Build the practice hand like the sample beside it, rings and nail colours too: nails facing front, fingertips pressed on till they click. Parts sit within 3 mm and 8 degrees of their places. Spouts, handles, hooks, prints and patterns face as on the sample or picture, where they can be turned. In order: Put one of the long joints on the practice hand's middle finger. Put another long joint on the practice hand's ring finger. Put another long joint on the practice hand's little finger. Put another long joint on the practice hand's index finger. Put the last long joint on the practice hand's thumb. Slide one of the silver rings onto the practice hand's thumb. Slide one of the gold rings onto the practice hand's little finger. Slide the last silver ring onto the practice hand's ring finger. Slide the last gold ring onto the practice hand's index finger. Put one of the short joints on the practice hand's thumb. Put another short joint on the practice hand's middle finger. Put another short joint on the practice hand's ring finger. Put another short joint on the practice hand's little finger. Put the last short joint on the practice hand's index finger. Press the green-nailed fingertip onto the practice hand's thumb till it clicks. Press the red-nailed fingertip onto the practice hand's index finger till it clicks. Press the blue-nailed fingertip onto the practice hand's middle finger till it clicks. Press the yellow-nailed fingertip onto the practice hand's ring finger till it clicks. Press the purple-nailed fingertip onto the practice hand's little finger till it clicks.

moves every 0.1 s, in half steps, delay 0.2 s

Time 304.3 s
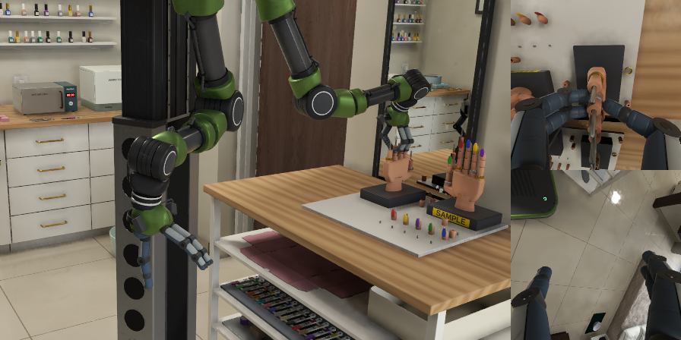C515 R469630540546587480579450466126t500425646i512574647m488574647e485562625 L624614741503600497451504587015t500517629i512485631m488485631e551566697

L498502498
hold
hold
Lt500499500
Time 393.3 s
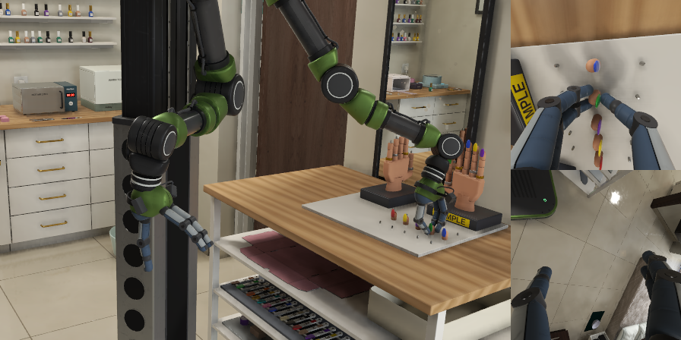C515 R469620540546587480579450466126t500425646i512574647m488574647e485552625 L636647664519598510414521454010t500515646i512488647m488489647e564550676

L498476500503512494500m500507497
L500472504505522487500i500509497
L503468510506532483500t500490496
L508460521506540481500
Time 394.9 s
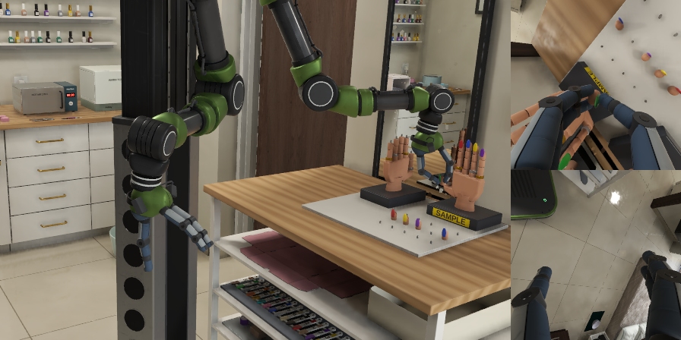C515 R469620540546587480579450466126t500425646i512574647m488574647e485552625 L647614690543590487414544525006t500513645i512489647m488490647e553556686

L510424620502550504500t500487495
L505430626504550504500t500487494
L499438631505550506500t500486494i500511495m500510495
L492446636507548507500
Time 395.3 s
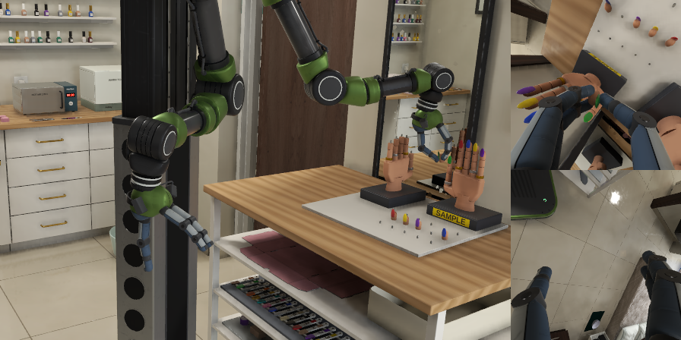C515 R469620540546587480579450466126t500425646i512574647m488574647e485552625 L649600710535590475425543550006t500513645i512490647m488490647e559552694

L486456638511548509500
L478472639513548511500
L472488638515546510500
L465512630519542512500
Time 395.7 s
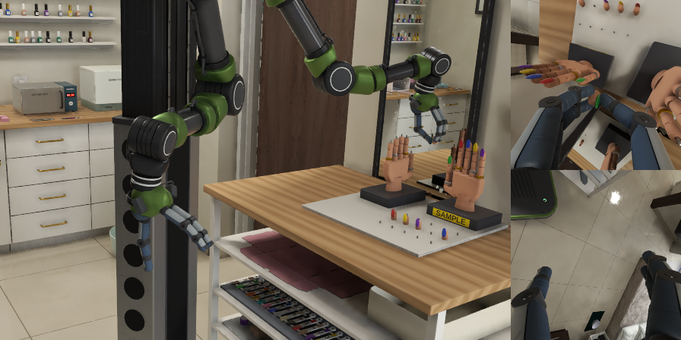C515 R469620540546587480579450466126t500425646i512574647m488574647e485552625 L648594729526592471437539568006t500512645i512490646m488490646e565546703

L464534614521536512500
L468546582521526512500
L479548550519516508500
L488534523513508505500
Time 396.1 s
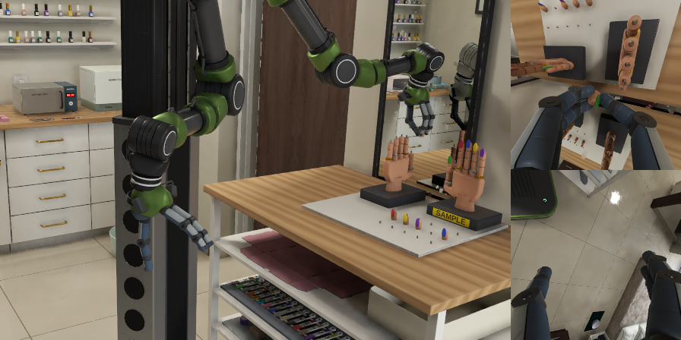C515 R469620540546587480579450466126t500425646i512574647m488574647e485552625 L643597751512596476453527584006t500512645i512490646m488490646e567543710

hold
hold
L496500498
hold
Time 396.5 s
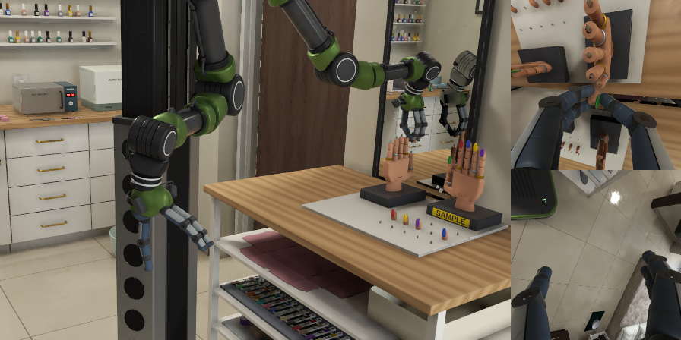C515 R469620540546587480579450466126t500425646i512574647m488574647e485552625 L641602754509598481456521587006t500512645i512490646m488490646e567543710

hold
hold
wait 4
L496506496502496502500
L494516497502494504500
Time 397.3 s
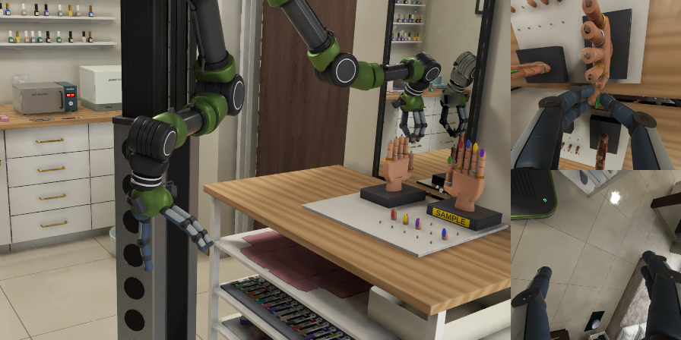C515 R469620540546587480579450466126t500425646i512574647m488574647e485552625 L641602754509598481456521587006t500512645i512490646m488490646e567543709

L494524497502492504500
L494526499
L494524499500496502500
L496520498
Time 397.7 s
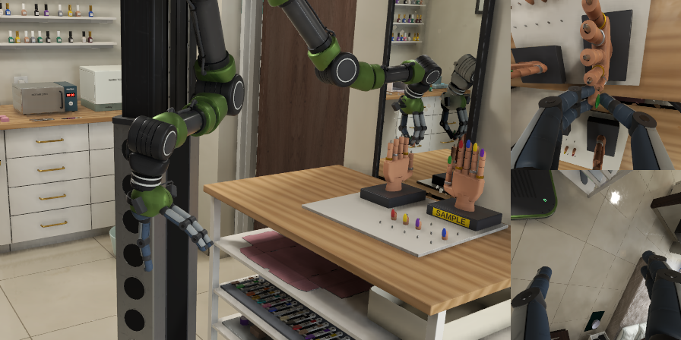C515 R469620540546587480579450466126t500425646i512574647m488574647e485552625 L641605754508598482453519586006t500512645i512490646m488490646e567543709

L496514498
L498510498
L498506498
hold
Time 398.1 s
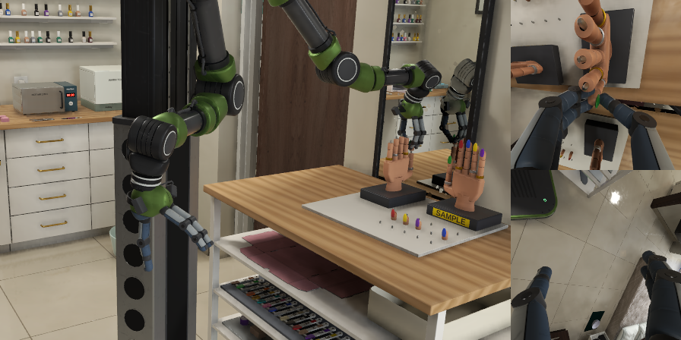C515 R469620540546587480579450466126t500425646i512574647m488574647e485552625 L641608754508598482452519585006t500512645i512490646m488490646e568543709

hold
hold
L498504500t500483492i500514494m500513495
L496506500498500498500t500482491i500515494m500514495
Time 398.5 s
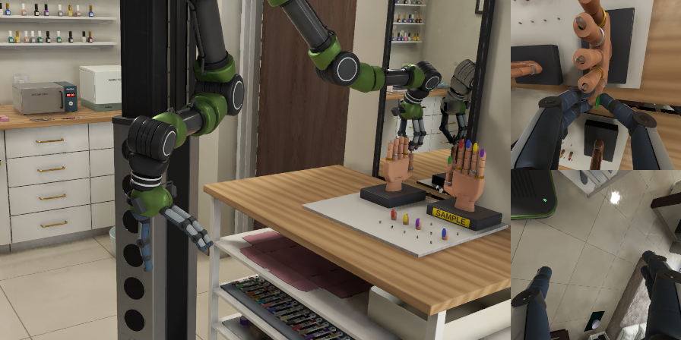C515 R469620540546587480579450466126t500425646i512574647m488574647e485552625 L641608754508598483452519586005t500512645i512490646m488490646e568542710

L496512500
L496516498496500496500m500514494
L496520498494500497500
L494526499492500497500
